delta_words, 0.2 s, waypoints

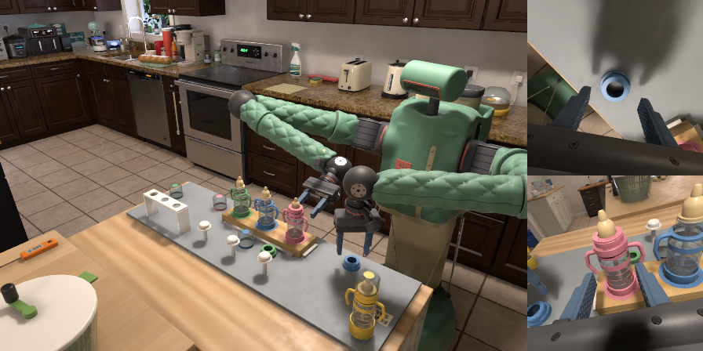R 118 610 973, -61 30 -74, -77 0 64, 53. L 238 652 835, 0 100 0, -100 0 0, 64. Base. Camera 721, -1 45 89, 100 1 0

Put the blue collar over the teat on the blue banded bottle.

R right 0 L down 3 B500500500
